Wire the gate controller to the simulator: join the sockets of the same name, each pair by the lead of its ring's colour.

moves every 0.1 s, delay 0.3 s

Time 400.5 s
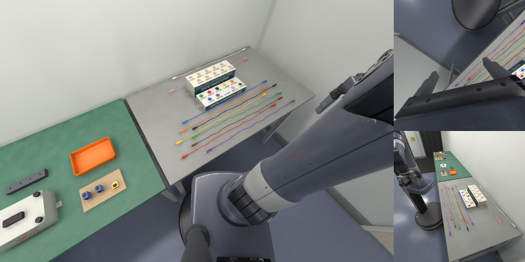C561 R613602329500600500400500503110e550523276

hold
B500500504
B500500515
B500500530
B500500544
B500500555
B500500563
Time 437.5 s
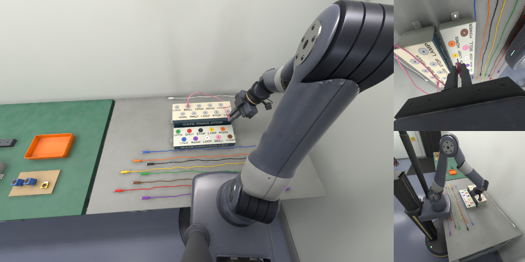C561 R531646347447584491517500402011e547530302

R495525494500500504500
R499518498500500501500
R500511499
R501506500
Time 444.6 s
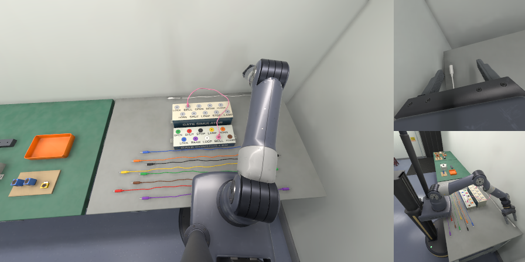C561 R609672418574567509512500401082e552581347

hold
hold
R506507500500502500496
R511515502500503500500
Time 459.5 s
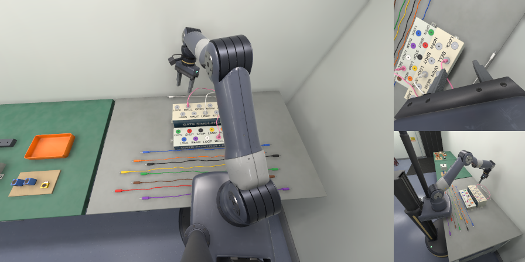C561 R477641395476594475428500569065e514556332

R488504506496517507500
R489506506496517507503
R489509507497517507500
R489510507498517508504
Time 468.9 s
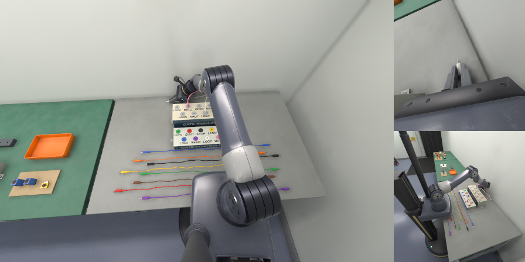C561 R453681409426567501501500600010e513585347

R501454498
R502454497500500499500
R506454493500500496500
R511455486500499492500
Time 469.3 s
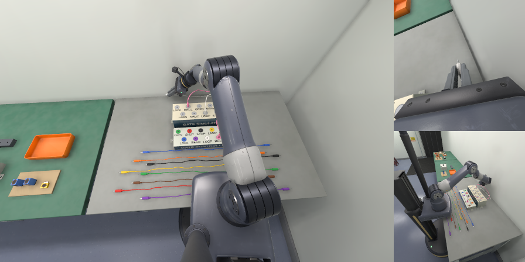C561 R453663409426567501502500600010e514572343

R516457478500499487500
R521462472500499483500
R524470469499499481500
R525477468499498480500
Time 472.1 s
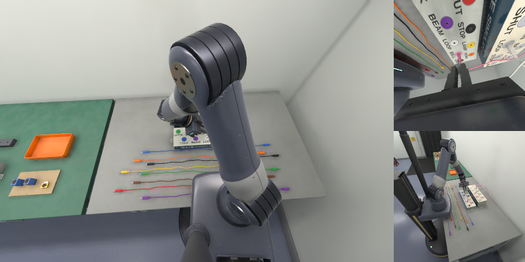C561 R509655339567574507490500599010e500537302

R501505500
R501502499
R501501499
hold
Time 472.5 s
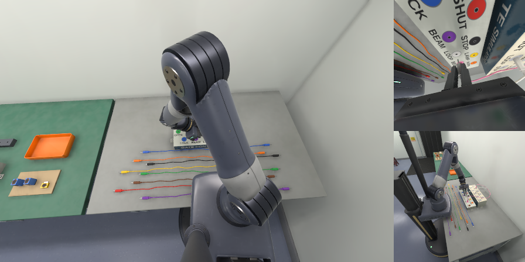C561 R509663340566575507490500599010e495543308

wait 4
R502500500
hold
hold
hold
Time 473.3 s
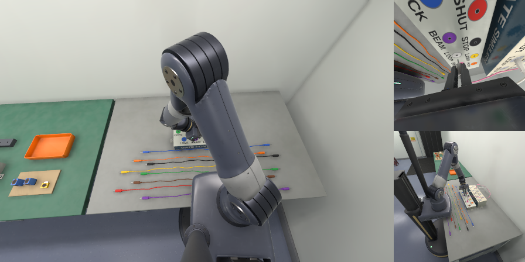C561 R509663340566575507490500599010e495543308

R501505499
R502510499
R502511500
R501508500
R501505499
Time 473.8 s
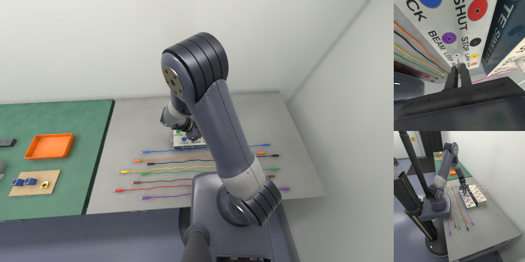C561 R509665339566574507490500599010e494545309

hold
hold
hold
R501505500
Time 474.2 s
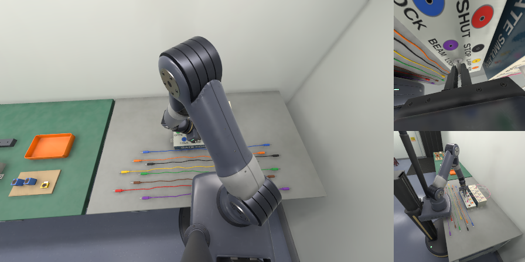C561 R510668339567574507489500599010e493546310

R501510500
R501512500
R502512500
R502511500
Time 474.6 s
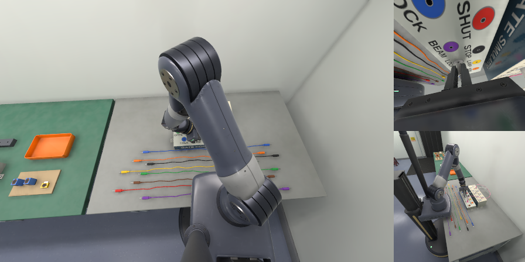C561 R510670340567574507490500599010e492547311

hold
R502507500
R502503500
R502500500
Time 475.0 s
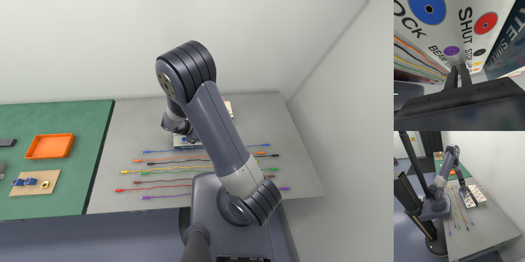C561 R509671340568573507490500599011e491549312

R502498500
R502497500
hold
hold
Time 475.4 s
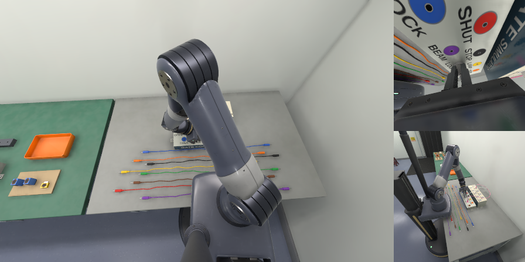C561 R510670339567574507490500599011e492548312

R501505499
R501511499
R501513500
R502512500
R502505500
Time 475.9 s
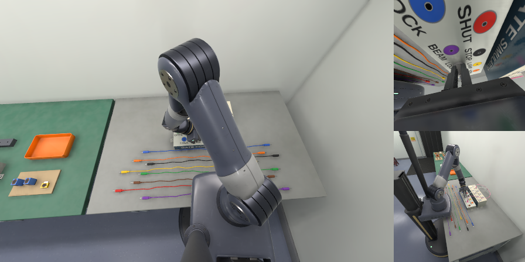C561 R509671340567574507490500599011e491549312

R502500499500500503512
R502499499
R502498500
hold
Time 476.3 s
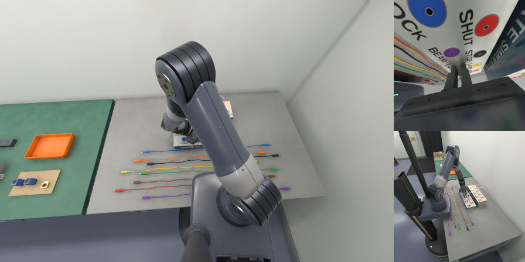C561 R509671340567573507489500599011e491549312

R500497500
R497484499
R494470499
R491460499499500503500
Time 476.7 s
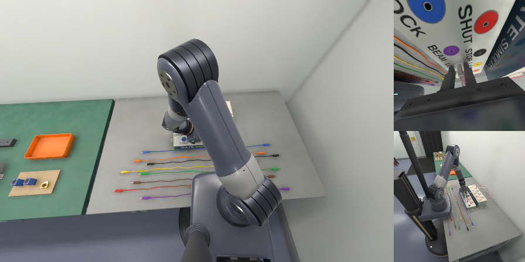C561 R510671339567574507490500599023e492548312

R488456502499500506500
R485453506499500510500
R482454510499500515500
R481460511498501518500
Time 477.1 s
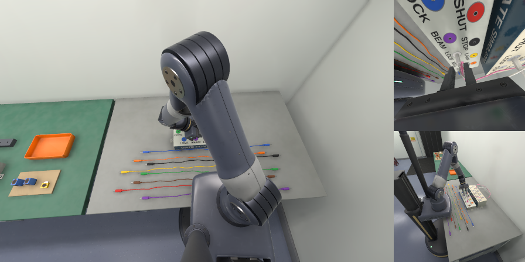C561 R507660339565576507489500599023e497541305

R480466512498501518500
R480476513498500518500
R480485512498500519500
R480492512498501519500
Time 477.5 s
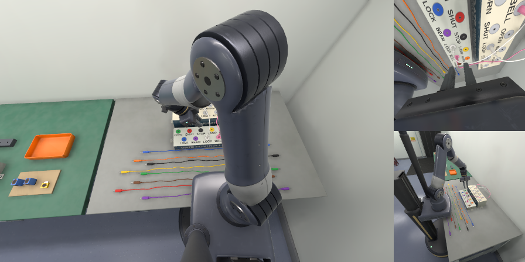C561 R498638344545589504490500600023e512528292

R480497513499501519500
R479500513499501519500
R479500512499500519500
R479500512498500519500
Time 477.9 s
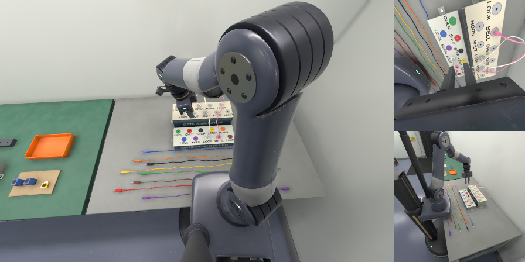C561 R489632349521598502491500600023e517527290

R479499512498501519504
R479499513499501519500
R480498512499500519507
R480499512499500520500
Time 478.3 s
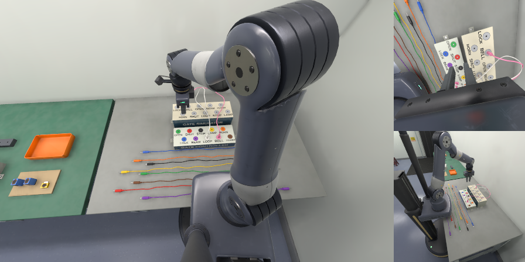C561 R480632355493600499491500600023e519527293

R480500512499500519504
R480501512499501519500
R479502512499501519503
R480503512499500519500
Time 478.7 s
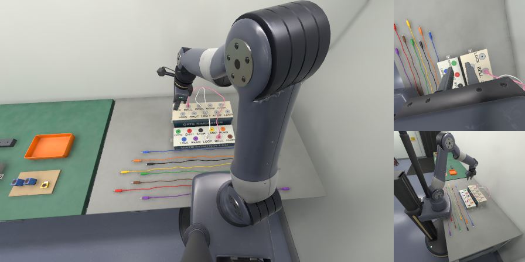C561 R469632361462592497493500600034e520530300

R482504511499500518500
R486503509499501515500
R489502507499500511500
R493501504500500507500
